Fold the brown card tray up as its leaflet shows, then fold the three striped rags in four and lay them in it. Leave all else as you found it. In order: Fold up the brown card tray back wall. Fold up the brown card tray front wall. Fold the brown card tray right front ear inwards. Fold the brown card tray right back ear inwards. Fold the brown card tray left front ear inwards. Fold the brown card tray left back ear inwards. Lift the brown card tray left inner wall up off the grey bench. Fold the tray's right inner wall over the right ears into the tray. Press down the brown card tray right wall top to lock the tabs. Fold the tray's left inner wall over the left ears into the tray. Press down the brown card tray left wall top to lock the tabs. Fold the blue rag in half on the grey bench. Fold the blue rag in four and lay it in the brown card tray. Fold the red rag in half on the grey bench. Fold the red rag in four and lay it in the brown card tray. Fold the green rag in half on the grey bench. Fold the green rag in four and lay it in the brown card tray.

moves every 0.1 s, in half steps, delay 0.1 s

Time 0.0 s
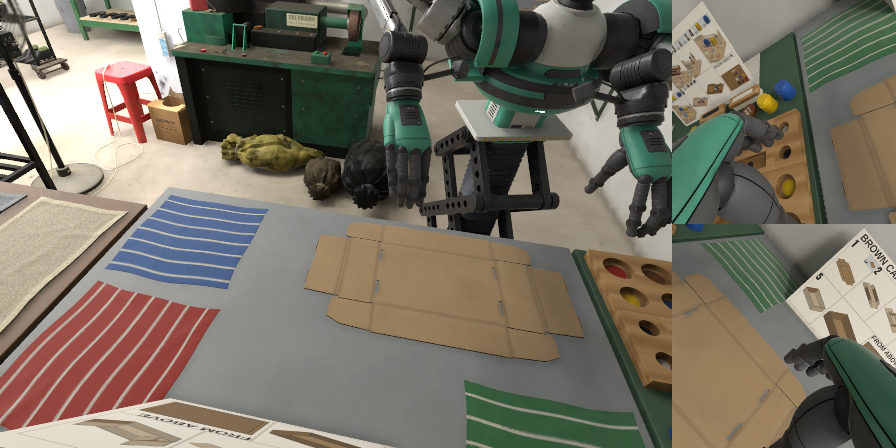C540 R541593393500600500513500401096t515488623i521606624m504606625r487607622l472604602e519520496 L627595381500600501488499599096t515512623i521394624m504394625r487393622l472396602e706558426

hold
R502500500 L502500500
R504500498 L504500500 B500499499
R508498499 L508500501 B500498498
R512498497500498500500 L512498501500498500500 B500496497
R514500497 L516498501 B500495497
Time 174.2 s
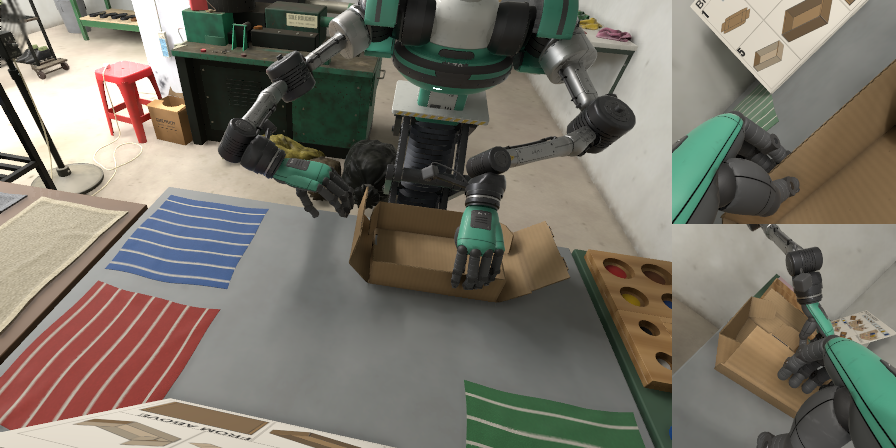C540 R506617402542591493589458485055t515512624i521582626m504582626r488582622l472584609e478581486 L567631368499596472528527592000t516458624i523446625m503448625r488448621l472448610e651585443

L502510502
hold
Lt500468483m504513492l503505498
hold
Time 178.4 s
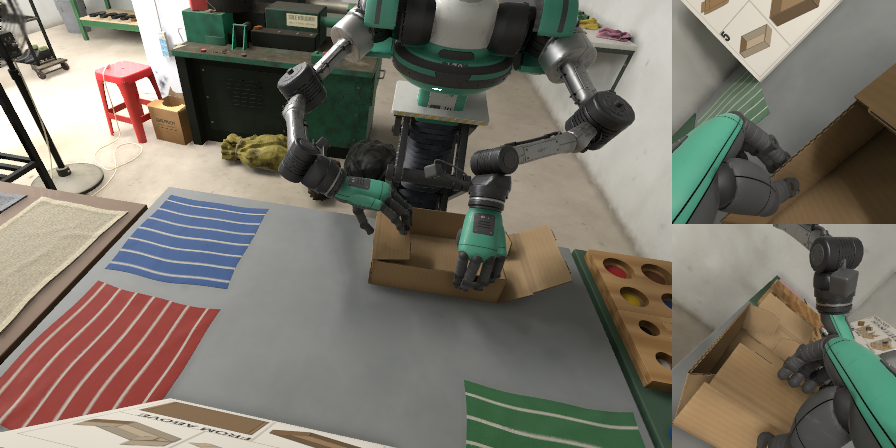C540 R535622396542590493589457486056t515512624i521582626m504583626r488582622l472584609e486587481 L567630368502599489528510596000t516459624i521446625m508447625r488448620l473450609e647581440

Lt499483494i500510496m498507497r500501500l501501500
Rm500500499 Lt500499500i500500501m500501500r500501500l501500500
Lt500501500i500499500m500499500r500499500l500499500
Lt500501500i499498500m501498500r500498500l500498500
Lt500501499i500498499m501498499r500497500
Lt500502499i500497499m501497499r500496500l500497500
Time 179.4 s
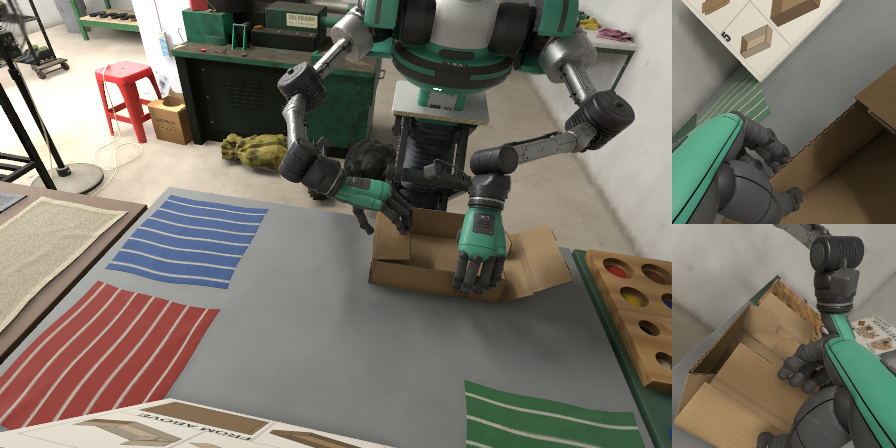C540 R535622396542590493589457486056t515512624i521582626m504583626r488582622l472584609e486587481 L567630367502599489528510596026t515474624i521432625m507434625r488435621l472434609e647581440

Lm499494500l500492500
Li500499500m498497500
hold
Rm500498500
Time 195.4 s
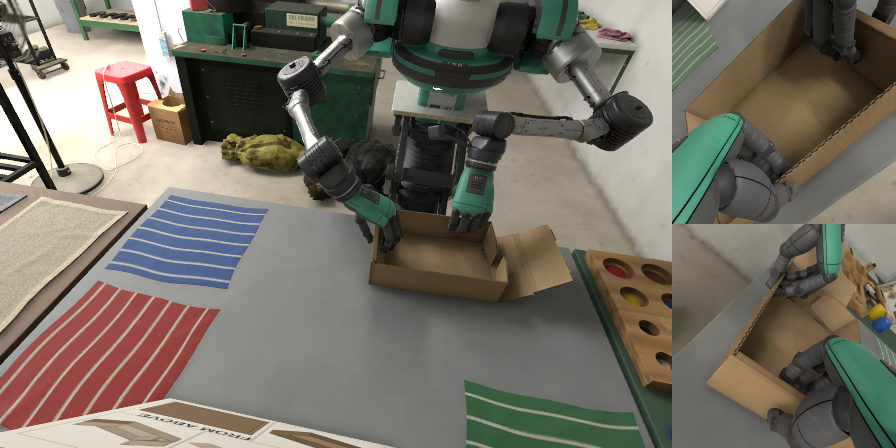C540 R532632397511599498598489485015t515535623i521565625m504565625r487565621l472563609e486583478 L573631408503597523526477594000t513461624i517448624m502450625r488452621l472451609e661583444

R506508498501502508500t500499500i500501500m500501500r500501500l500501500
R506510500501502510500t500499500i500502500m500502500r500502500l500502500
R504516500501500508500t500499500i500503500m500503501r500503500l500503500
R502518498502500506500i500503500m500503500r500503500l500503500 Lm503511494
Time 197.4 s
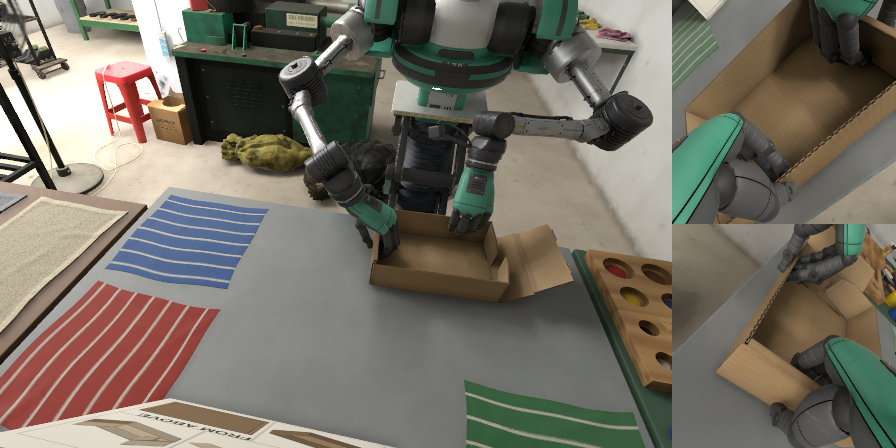C540 R531636397502600499599498484004t515541621i521559624m505560623r487562620l472563609e487583478 L573631408503597523526477594000t513461623i517448624m504449626r488452621l472451609e661583444

Rt504527486i499483493m500493498r500497500
R506498498t505528486l500498500
hold
Rr501496499
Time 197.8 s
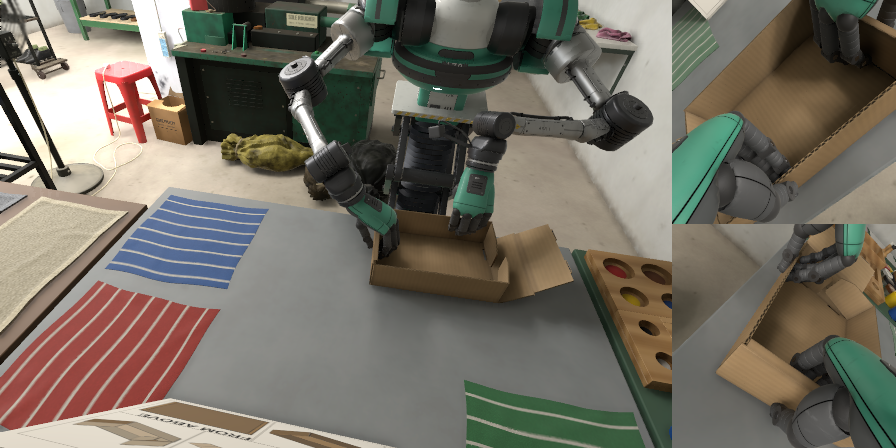C540 R531636397502600499599498484004t515540622i522559624m504560623r487561621l472561610e487583478 L573631408503597523526477594000t514461624i517448624m502450625r488452621l472451609e661583444

Rl501498499
R506500498502500504500
R506502498502500506500
R506504498501500508500
R504506500501500508500
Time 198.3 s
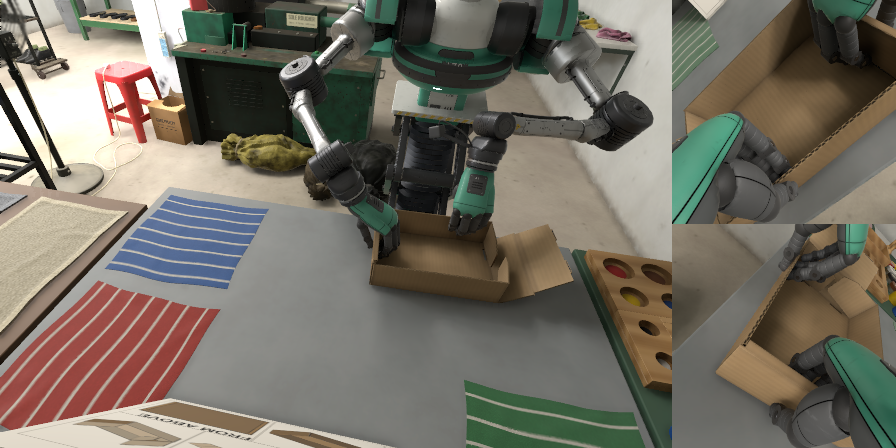C540 R531636397498600500599502484004t516540622i522559624m504560623r488560621l473560609e487582477 L573631408503597523526477594000t514461624i517448624m502450625r488452621l472451609e661583444

R504508500501500508500 Lt505466482i502517492
R504508500501500508500
hold
hold
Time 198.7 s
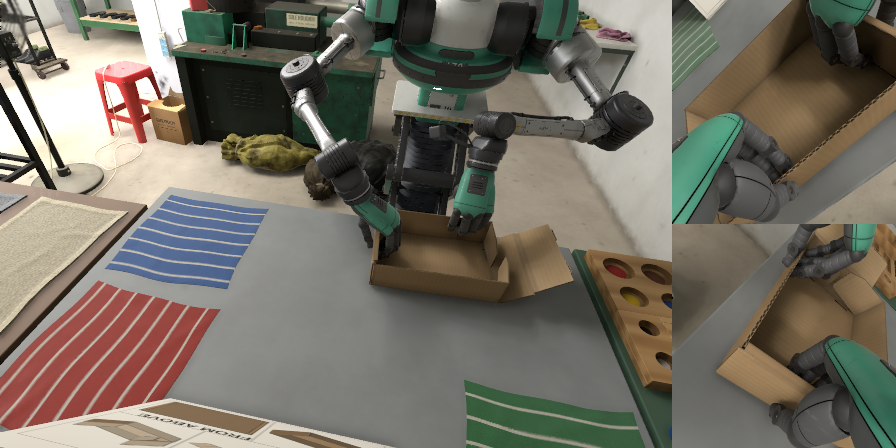C540 R531636397493600500599507484004t516540622i522558624m504559623r488560621l473559609e488581476 L573631408503597522526478594000t514461624i520448625m502450625r488452621l472451609e661583444

hold
R502504498502500498500t502515494i499492498m500497499r500498499
R504500498502500496500t500499500i500499500m500499500r500499500
R504496498500500496500i500501500m500501500r500501500l500501500
R504492498498500496500t500499500i500502500m500502500r500502500l500502500
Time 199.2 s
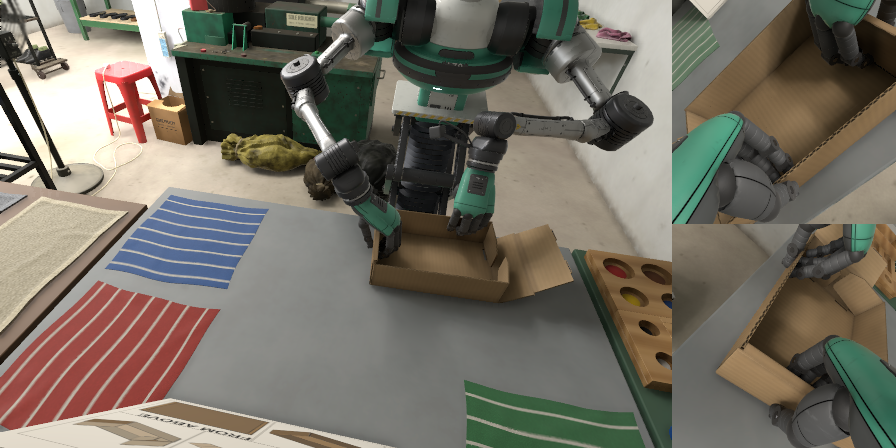C540 R531636397495600501599505484006t515538623i522559624m504560624r488560621l473559609e488581476 L573631408503597523526477594000t514461624i521448625m502450625r488452621l472451609e661583444

R504492498t500500499i500503500m500503500r500503500l500504500
Rt501500499i500503500m500503500r500504500l500504500
Rt500490500i500509500m500509501r500508500l500510500
R500500498t500487501i500508501r500508501l500510500 Lt503466482i499518491m503510495
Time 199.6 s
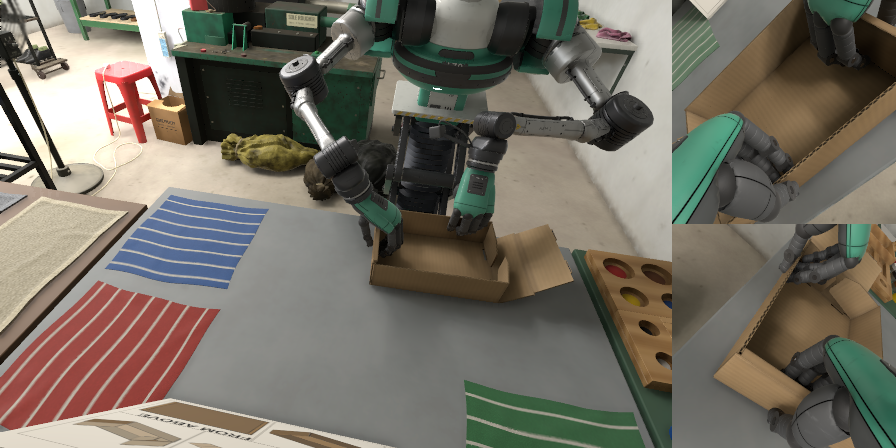C540 R532635397496600500599504484013t515534623i522562624m504563624r488563621l473563609e487581477 L573631408503597522526477594000t514461624i521448625m502450625r488452621l472451609e661583444

Rt500487501
Rt500495501i499502501m500502501
Lm499507497
R498502498i499501500
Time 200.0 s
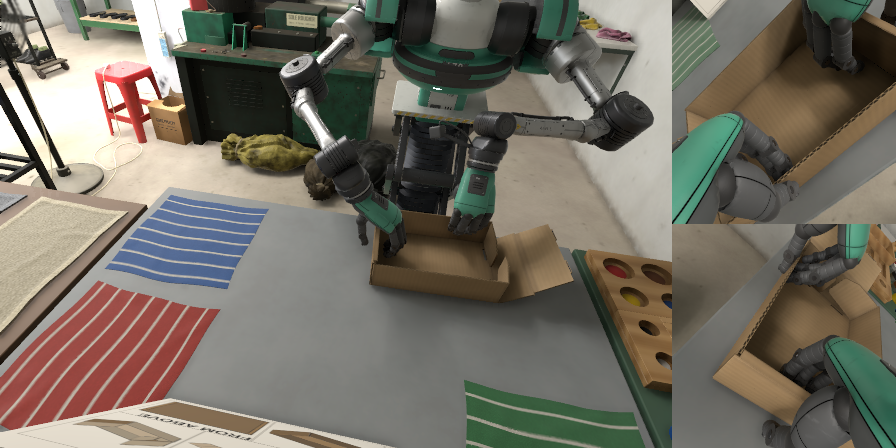C540 R532635397496600500599504484033t515522624i521570625m504570625r488570622l473572609e487581477 L574631408503597522526477594000t515461624i520449624m507449625r488452621l472451609e661583444

hold
Lm500508496
R500502498
hold
hold
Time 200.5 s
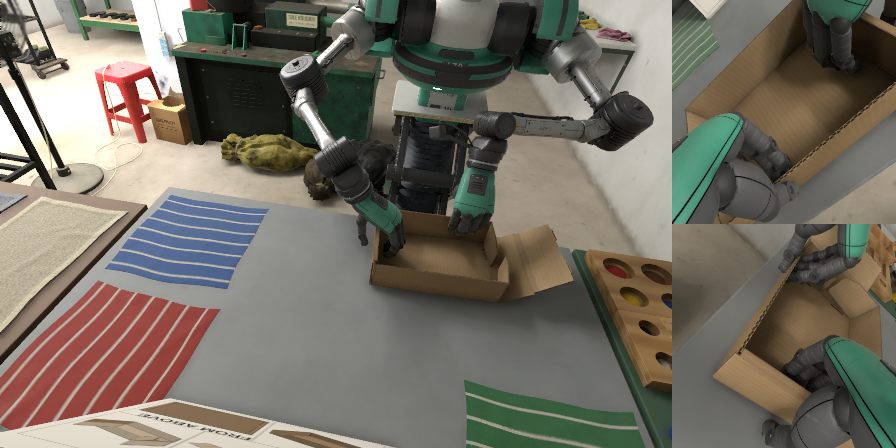C540 R532635397496600500599504484032t515523624i521570625m504570625r488570622l473572609e487581476 L573631408503597522526477594000t514461624i520448625m505449625r488452621l472451609e661583444

R500498498 L500508502t501482493i500509496m500504498r500502499
R500494498 L502504504t499500500i500501500m499500500r500501500
R500480498500500498500 L502502504t500501500i500499500m500499500r500499500l500499500
R500466500500500496500 Lt500501500i500498500m500498500r500498500l500498500
R500458500500500494500 Lt500501499i500498500m501497500r500497500l500497500
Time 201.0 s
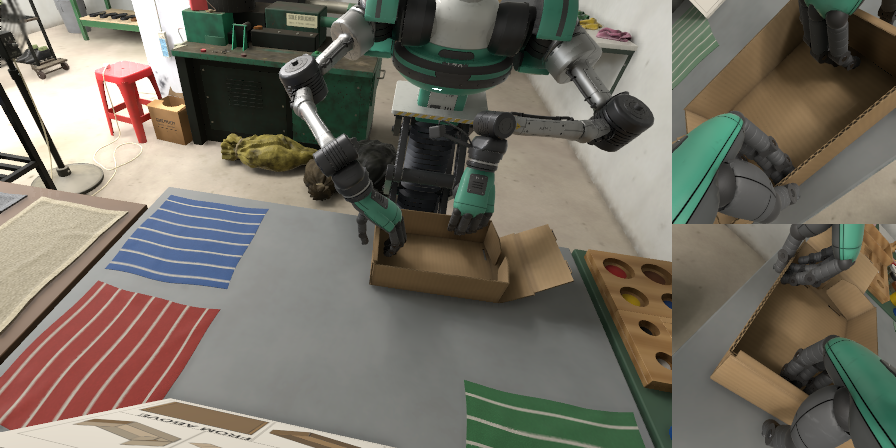C540 R532632396497600500599503484032t515523624i521570625m504570625r488570622l473572609e487580476 L574631408504597523526477594002t514464624i519447625m505448625r488451621l472450609e661583444

R500460502 L500494500498500500500t500501499i500497500m500497500r500496500l500496500
R500468500500502496500 L504466496490504499500t500508500i500490500m500489500r500489500l500490500
R500472500 L509438493480508501500t500513500i501485500m500488499r500485500l500481500
R502474500500500500500 L514432493478512503500t500517501i501482501m499484500r500482500l500478500
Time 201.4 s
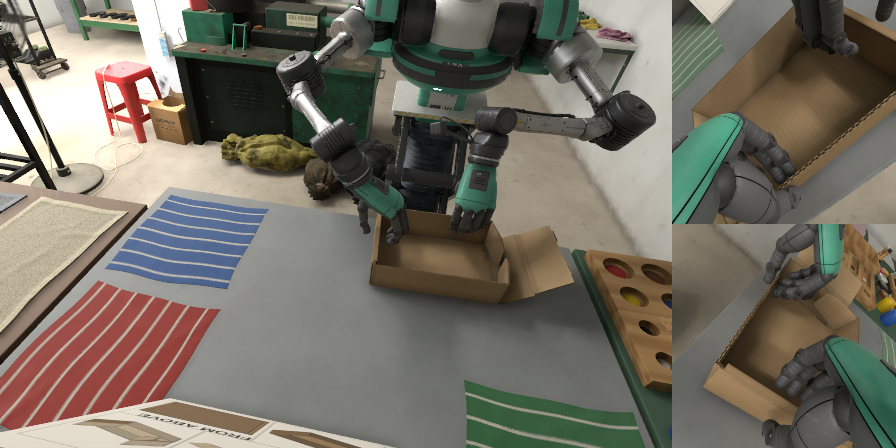C540 R532625396500600500599500484032t515523624i521570625m504570625r488570622l473572609e486578477 L574627407504598519527481594012t514468624i520441625m505441625r488444621l472443609e661582444

R502474502 L520442493482516503500t501517500i501482500m499482500r500482501l499480500
R502476500 L523448491486518505500i501487500m499484500l500485500
R502478500 L523454489488516505500r500488500l500491499
R502486500 L514470493492510503500t500503500
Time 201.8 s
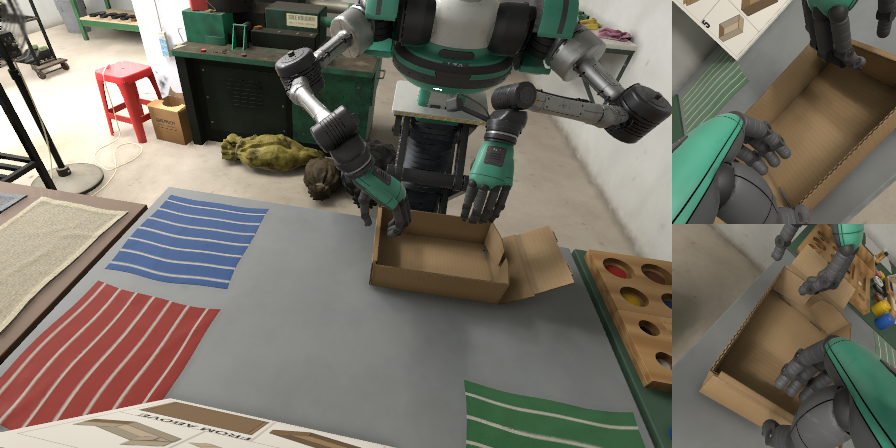C540 R532620396500600500599500484032t515523624i521570625m504570625r488570622l473572609e485576476 L579614405502600505539495592052t515487624i521420625m504420625r488422622l472417610e670577446

hold
Li500499500
R500500500
hold
hold
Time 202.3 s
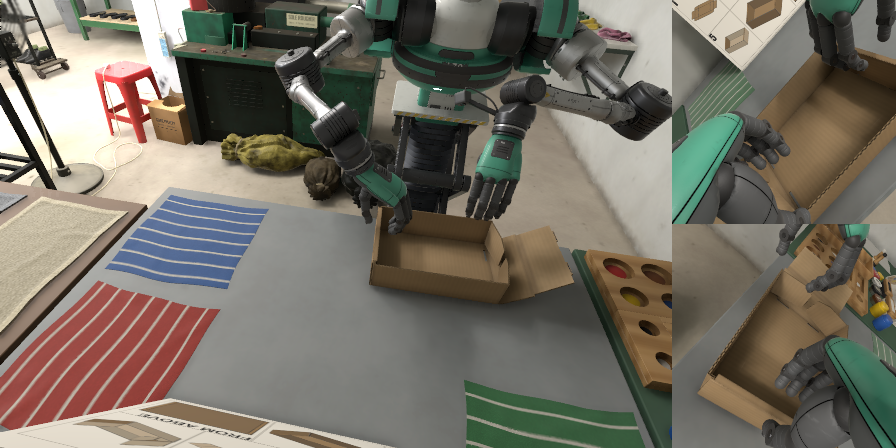C540 R532619396500600500599500484032t515523624i521570625m504570625r488570622l473572609e485576476 L579613404502600503541496591055t515488624i521418625m504418625r488418622l472416609e671577446

hold
R502498502
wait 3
Rt500504500i500495500m500495500r500495500l500495501 L512492495498510502500e520488505
L523486487494520504500
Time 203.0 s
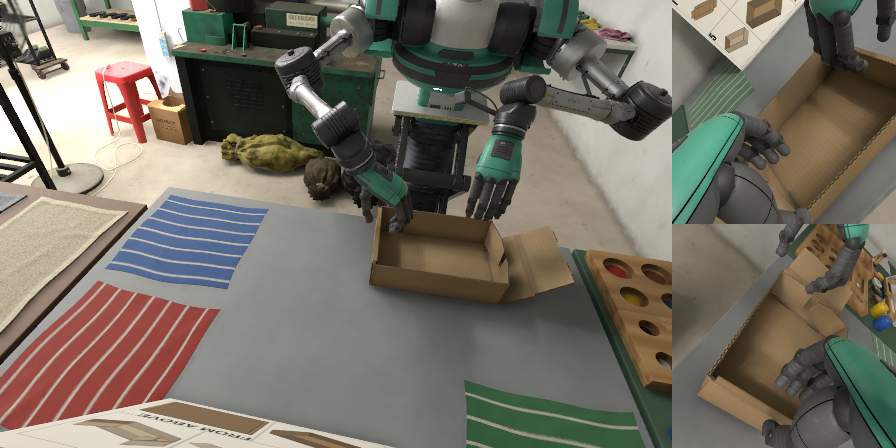C540 R533619396500600500599500484032t515523624i521570625m504570625r488570622l473572609e485576476 L579613404501600503541496591055t515488624i521418625m504418625r488418622l472416609e672576446

R500498500t500504500i500495500m500495500r500495500l500495500 L531480484492524505500
R500498498t500504500i500495500m500495500r500495500l500495500 L531480484492524505500
R498500498i500495500m500495500r500495500l500495500 L531480484492524505500
Rt500503500i500495500m500495500r500495500l500495500 L529482484492524505500
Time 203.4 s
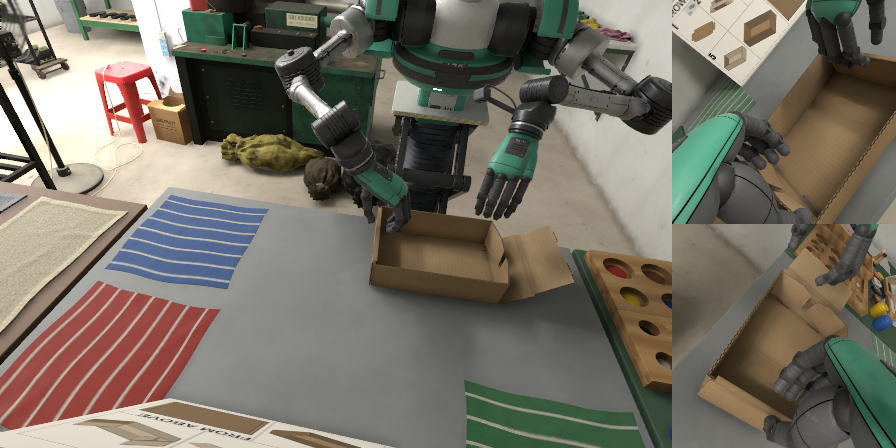C540 R532619396500600500599500484020t515528624i521564625m504563625r488563622l473566609e485576476 L585609401498600498555503583055t515488624i521418625m504418625r488418622l472416609e681573451

R498500500t500504500i500495500m500495500r500494500l500495500 L529482484492524505500
R498500500500498500500i500495500m500495500r500495500l500495500 L531482484492524505500
Rt500504500i500495500m500495500r500494500l500495500 L535488484493524508500
R498500498t499504500i500494500m500495500r500494500l500495500 L539494485495526508500
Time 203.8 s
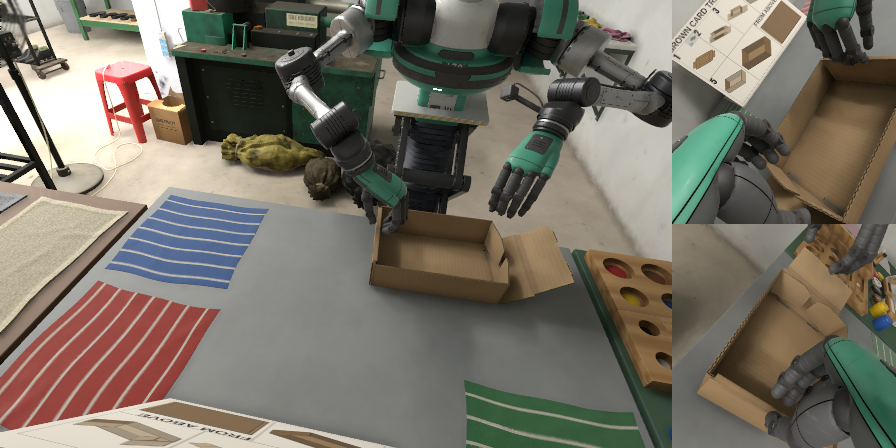C540 R532619396500600500599500485010t516532624i521558626m504557626r488557622l473559609e485576476 L591605397493599492569510572055t515488624i521418625m504418625r488418622l472416609e688571456

Rt499504500i500494500m500495500r500495500l500495500 L543498483495526508500
Rt500504500m500495500l500496500 L543498481495528508500
R500500500t500504500 L545498481495526508500
R498502500t500504500 L543496483495526508500
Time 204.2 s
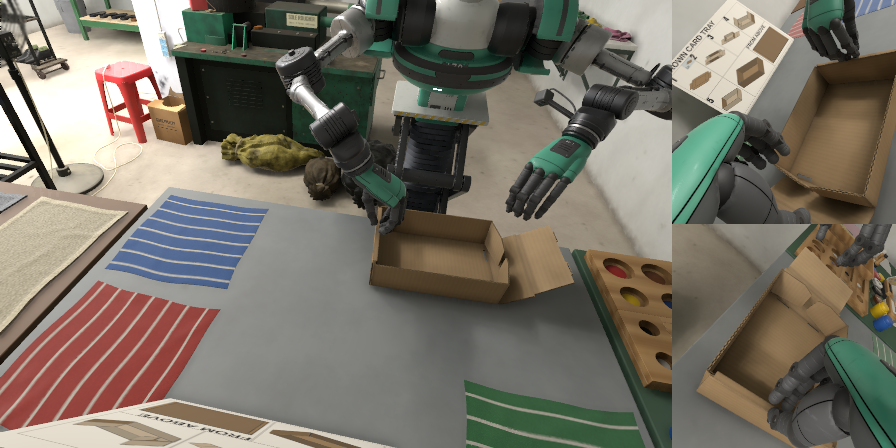C540 R532619396500600500599500485000t515537624i521551626m504551626r488551622l473554609e485576475 L599605393486599491580516558055t515488624i521418625m504418625r488418622l472416609e694570461

R498504500t500505500 L543496483496526506500
R500506500t500505500 L543498481496528506500
R500506500t501509497i500494498m500498499 L543498481495528508500
R500506500t502520492i499488495m500495497 L543498481495528508500
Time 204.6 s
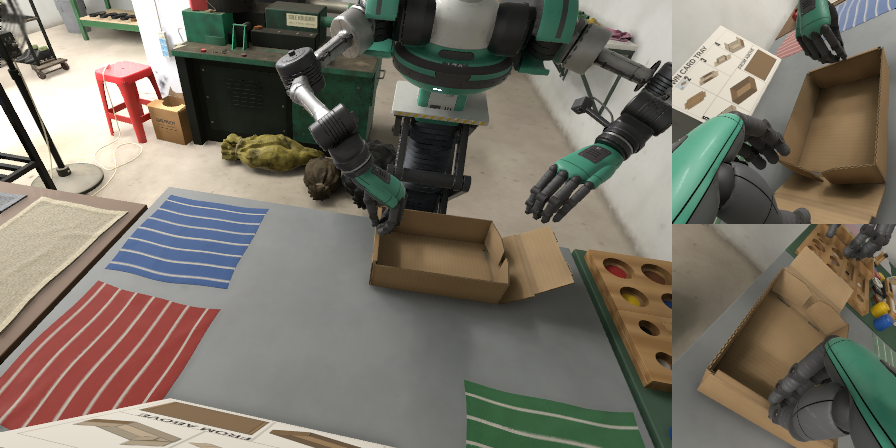C540 R532620396500600500599500485000t515541625i521552626m504550626r488551622l473553609e486576475 L608604390480598491588522542055t515488624i521418625m504418625r488418622l472416609e696570464

R500506500t501512495i500492497m500497498 L543502483495526508500
R500506500t501504498i500496498m500499499 L543508485497526508500e496504498
R500506502t501501499i500497499m500501500 L543514485497524508500
R498508502 L543512483497524508500
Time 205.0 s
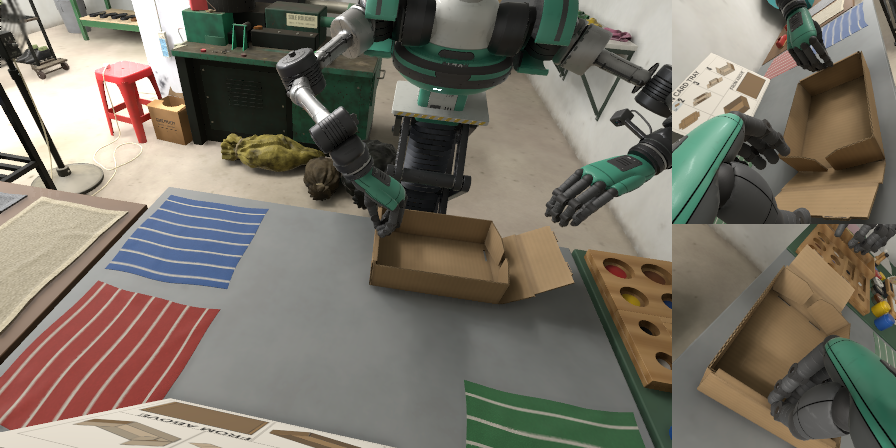C540 R532621396500600500599500485000t515542624i521551626m504549624r488551622l473553609e486576476 L617605386472596494593528525055t515488624i521418625m504418625r488418622l472416609e695571464

R498510502t500502499m500501501 L541514483499526508500
R498512500 L541512483499526508500
R498514500i500498499 L541514483499524508500
R498516502t501506498i500495498m500499501r500496500l500496500 L539514483497524508500
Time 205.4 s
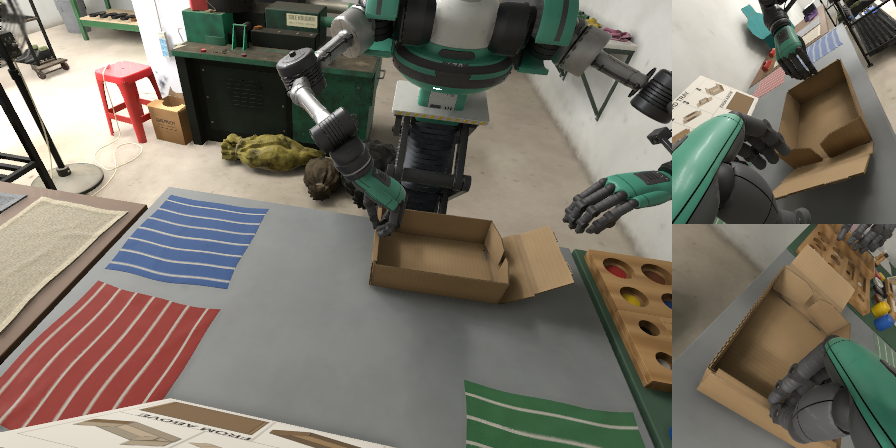C540 R532621395500600499599500485000t515541624i521551626m504547623r488551622l473553609e486577476 L625608383466594498594534508055t515488624i521418625m504418625r488418622l472416609e691574460

R496516502 L523524487499524508500
Rt501507498i499494498 L507532492500522506500
L496538494502520506500
L496536494502518506500
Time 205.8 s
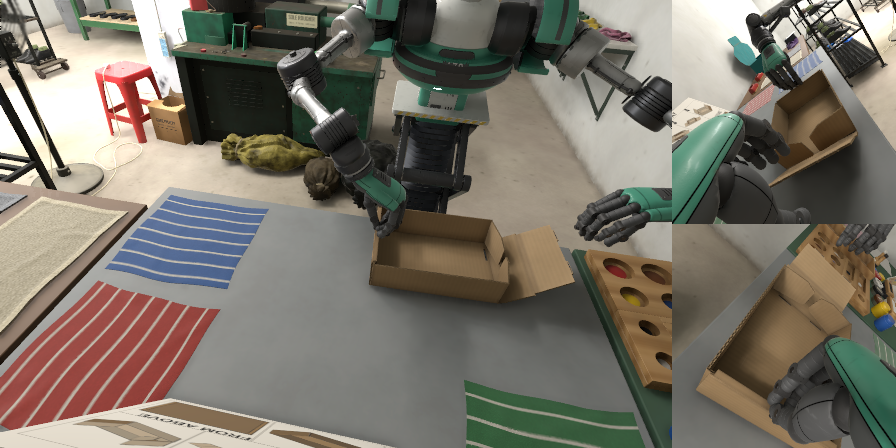C540 R532621395500600499599500485000t515540624i522550625m504546622r488548622l473550609e486577476 L629612382460592503592540494055t515488624i521418625m504418625r488418622l472416609e686577456

L496524496
L498510498500504500500
R496516502
hold
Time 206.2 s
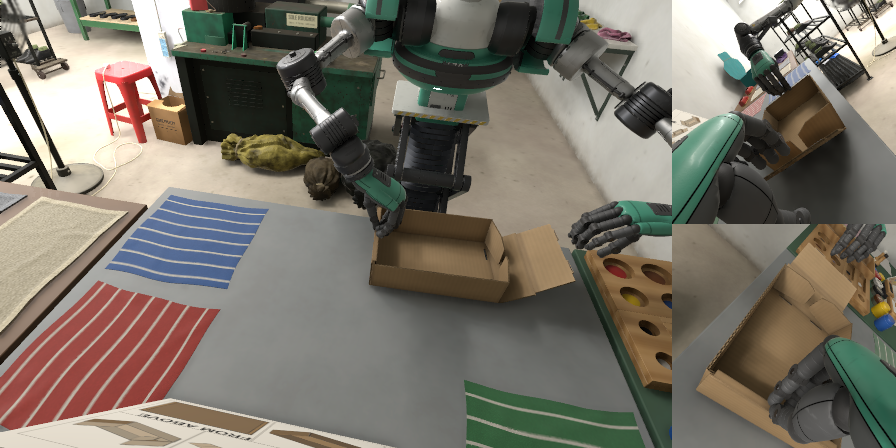C540 R532621395500600499599500485000t515540624i521549625m504546623r488547622l473549609e486577476 L629617381458591507590542487055t515488624i521418625m504418625r488418622l472416609e680578452

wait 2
L498500498
hold
L496500496
hold
L498502498
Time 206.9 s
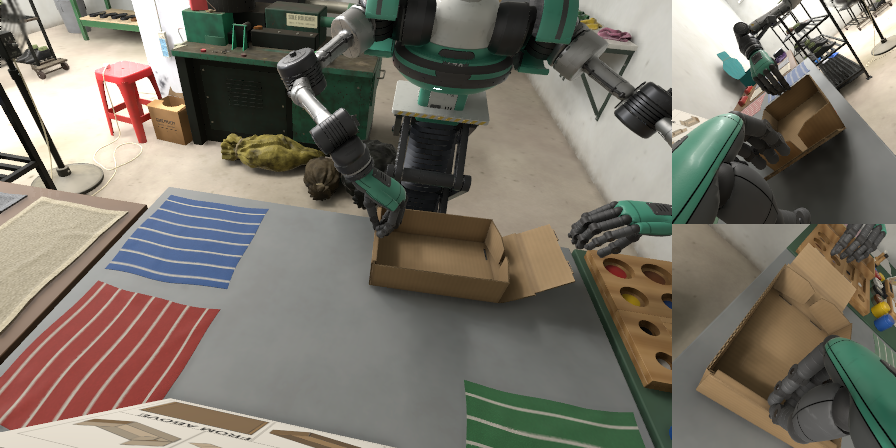C540 R532621395500600499599500485000t515540624i521549625m504545623r488547622l473549609e486577476 L628617381458591506590542487055t515488624i521418625m504418625r488418622l472416609e680578452

hold
hold
R498494502t501502500i500501501m499506504r499505501l498504501
R504476502t500480503i501523504m499528507r497523505l493521503
